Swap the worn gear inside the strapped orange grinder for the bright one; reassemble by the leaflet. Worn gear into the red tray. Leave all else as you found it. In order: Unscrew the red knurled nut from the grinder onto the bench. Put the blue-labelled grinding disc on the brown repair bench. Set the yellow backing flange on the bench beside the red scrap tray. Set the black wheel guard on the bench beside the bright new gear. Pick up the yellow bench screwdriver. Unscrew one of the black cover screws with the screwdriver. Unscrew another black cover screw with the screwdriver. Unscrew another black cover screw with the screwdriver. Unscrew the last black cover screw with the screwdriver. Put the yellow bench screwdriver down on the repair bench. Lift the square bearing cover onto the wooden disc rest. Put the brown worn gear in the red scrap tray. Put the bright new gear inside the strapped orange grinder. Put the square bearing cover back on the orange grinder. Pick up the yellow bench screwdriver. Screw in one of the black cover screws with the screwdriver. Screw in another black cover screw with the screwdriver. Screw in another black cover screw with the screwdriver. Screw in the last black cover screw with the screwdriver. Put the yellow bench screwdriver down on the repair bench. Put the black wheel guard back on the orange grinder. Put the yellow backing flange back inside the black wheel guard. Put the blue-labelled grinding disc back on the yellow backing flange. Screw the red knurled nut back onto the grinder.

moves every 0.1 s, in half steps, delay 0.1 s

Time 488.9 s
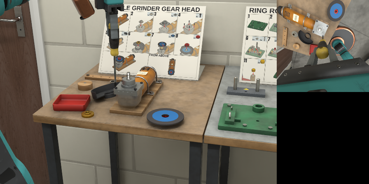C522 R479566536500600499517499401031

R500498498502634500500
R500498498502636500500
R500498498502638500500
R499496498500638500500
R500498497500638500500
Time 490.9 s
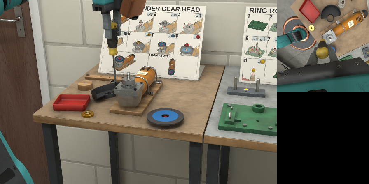C522 R479566536500600500575500567031

R499512499500540500500
R501510498500468500500
R499506497500412500500
R501502498500378500500
R500502500500366500500
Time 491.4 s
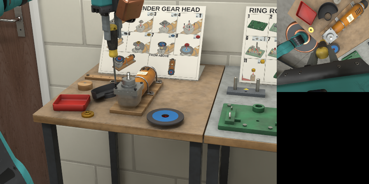C522 R479567536500600500558500581031

R499502498500362500500
R499502498500360500500
R500502498502360502500
R500502498502360502500
R500502498502360502500
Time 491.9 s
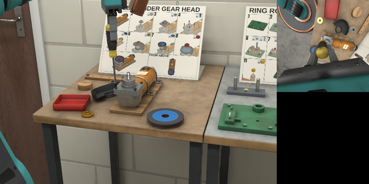C522 R479567536500600499459500591031

R498502499502360501500
R498502499502360501500
R499502499501360501500
R500502500501360502500
R500502500501362502500
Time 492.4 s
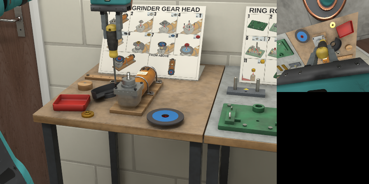C522 R479567536501600499401501510031

R500502498500362502500
R498502498500360502500
R499502497501360503500
R498502499501360503500
R499502499500360503500
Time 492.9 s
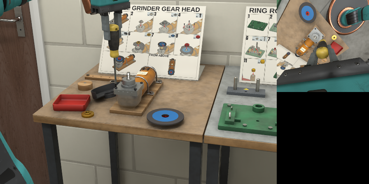C522 R479567536501600500450500414031

R499502498500360503500
R499502498499360503500
R500502498498368502500
R500502500498408502500
R498502500500452502500
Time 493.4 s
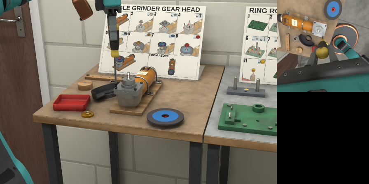C522 R479567536501600500533500406031

hold
R499502497
hold
R499502497499502502500
R498494499499514502500
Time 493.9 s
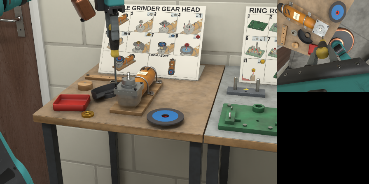C522 R479567536501600500539500408031

R498488499499534502500
R499486497499570502500
R499490497501604503500
R500494498500628500500
R500496498500636500500
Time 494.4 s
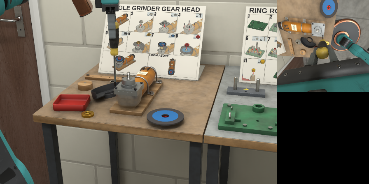C522 R479566536499600499483499401031

R500498498500636498500
R499498498502636499500
R501498497502636499500
R500498497501638499500
R499498497500638500500
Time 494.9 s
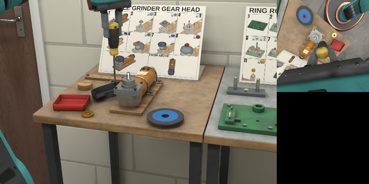C522 R479566536500600500406500465031

R499498497500638500500
R500498498500638500500
R500498498500636498500
R501496498499636498500
R500496496500636500500
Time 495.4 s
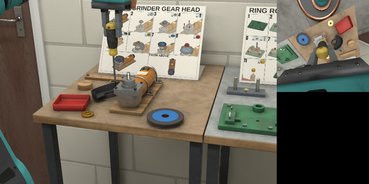C522 R479566537500600500422500563031

R500498497500638500500
R500498497500638500500
R499498497500638500500
R499498498500636500500
R498498498500636500500
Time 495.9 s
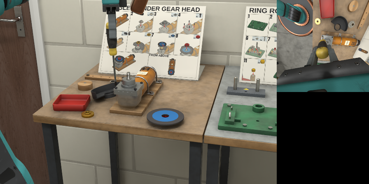C522 R479566536500600501516500599031

R500498498498636500500
R499498496498638501500
R501498497500630500500
R500506497500592500500
R499512497500538500500
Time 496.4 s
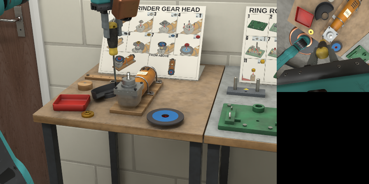C522 R479566536500600500590500543031

R499512497500468500500
R499504497500412500500
R501502498500378500500
R500502500500366500500
R500502500500362500500
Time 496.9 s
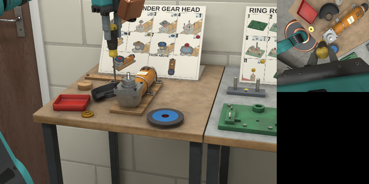C522 R479567536500600500553500585031

R499502498500362500500
R499502498501362502500
R500502498502362502500
R500502498502360502500
R501502498502360501500
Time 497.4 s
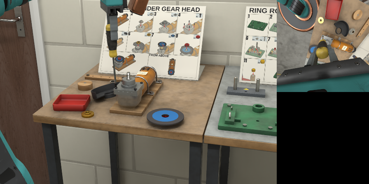C522 R479567536500600499453501588031

R498502499502360501500
R498502499502362501500
R499502498501362502500
R499502498501362502500
R500502498500360502500
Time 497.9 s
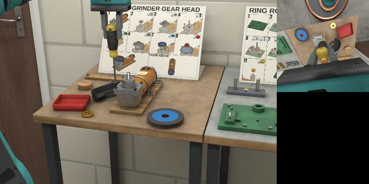C522 R479567536501600499400501504031

R500502500500360502500
R500502500500360502500
R498502499499362502500
R498502499501362503500
R499502499500362503500
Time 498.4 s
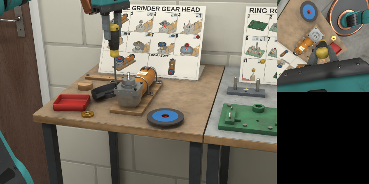C522 R479567536501600500456500410031

R499502498499360503500
R499502498499368503500
R500502498500408502500
R500502498500452502500
hold
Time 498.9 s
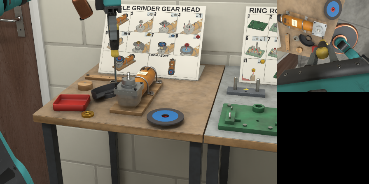C522 R479567536501600500524500403031

hold
hold
R499494498499514502500
R499488498499536502500
R499486498500572502500
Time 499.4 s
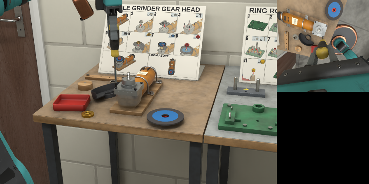C522 R479566536500600500518500402031

R498490498500606500500
R500494498500628500500
R500496498502634500500
R499498498502636499500
R499498498502636499500
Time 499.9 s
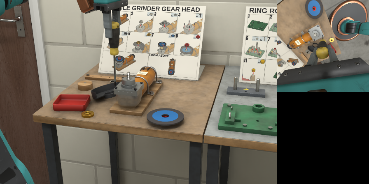C522 R479565536499600500434499425031

R500498497500638500500
R500498497500638500500
R501498498500638500500
R500498498500636500500
R500496498500636500500
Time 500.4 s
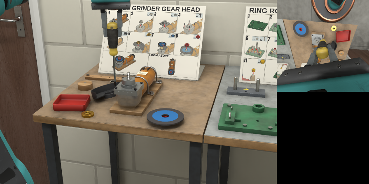C522 R479566537499600500402499520031

R499496496500636498500
R498498496499638498500
R499498496499638498500
R500498497500638500500
R499498497500636500500
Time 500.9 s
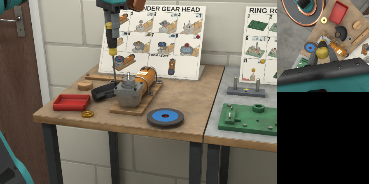C522 R479565536500600500468500595031

R499498497500636500500
R500498498500636500500
R500498498500638500500
R499498498500638500500
R499498498500638500500
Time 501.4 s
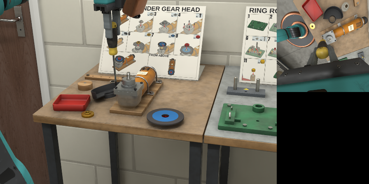C522 R479566536500600500566500575031

R500498497500630500500
R500506497500590500500
R499512497499538502500
R499512497499468502500
R501504498500412500500
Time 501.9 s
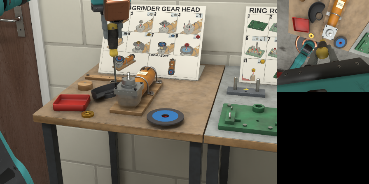C522 R479567536500600500595500532031

R501502498500378500500
R501502498500366500500
R501502498500362500500
R499502498500360500500
R499502498500360500500
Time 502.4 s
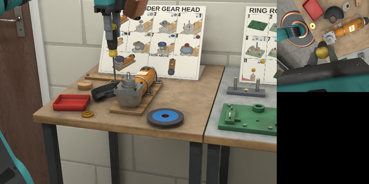C522 R479567536500600500528500596031

R499502498502360499500
R500502498502362502500
R500502498502362502500
R500502500502360501500
R498502499502360501500
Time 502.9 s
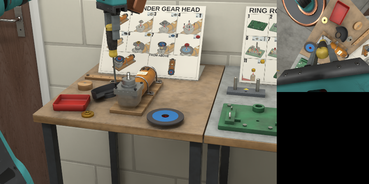C522 R479567536500600499431501572031

R499502499501360501500
R499502498501360502500
R499502498501360502500
R500502498500360502500
R500502500500362502500
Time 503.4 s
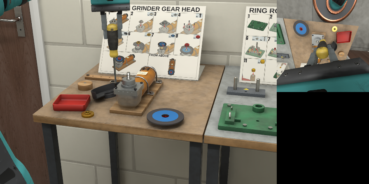C522 R479567536501600500403501476031

R498502500500362502500
R498502499499360502500
R498502499500360503500
R500502497500360503500
R499502498499368503500
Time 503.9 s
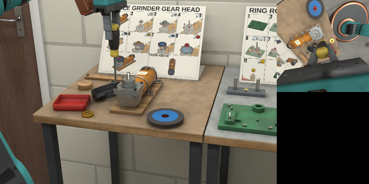C522 R479567536501600500472500404031

R499502498499408502500
R500502498500452502500
hold
hold
hold
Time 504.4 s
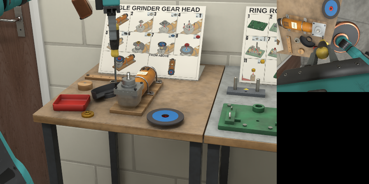C522 R479567536501600500512500401031

R498494500500514502500
R498488500500534502500
R498486498500568502500
R498490498500596500500
R500494498500614500500
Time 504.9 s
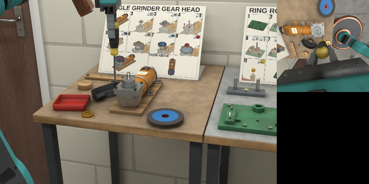C522 R479565536500600499477499403031

R500496498500622500500
R501498497502624499500
R501498497502624499500
R500498497501624499500
R499498497500624500500
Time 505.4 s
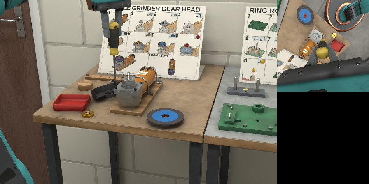C522 R479565537500600500408500461031

R499498497500624500500
R500498498500624500500
R500496498500624500500
R500496498500624498500
R499498496499624498500
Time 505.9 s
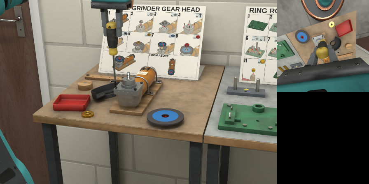C522 R479565537499600500414500551031

R500498496500624500500
R500498497500624500500
R500498497500616500500
R499506497500582500500
R499512498500534500500
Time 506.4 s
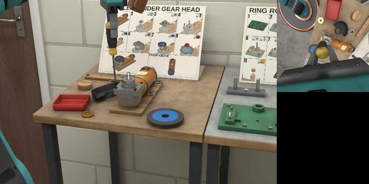C522 R479566536500600500484500599031

R500512498500468500500
R500506498500412500500
R500502500500378500500
R498502499500364500500
R498502499502362501500
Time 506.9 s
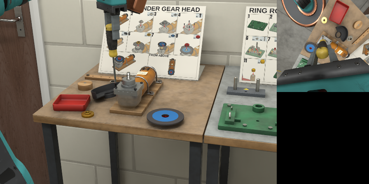C522 R479567536500600499433501574031

R500502497501360501500
R500502497501360502500
R499502498501360502500
R500502500500362502500
R500502500500362502500
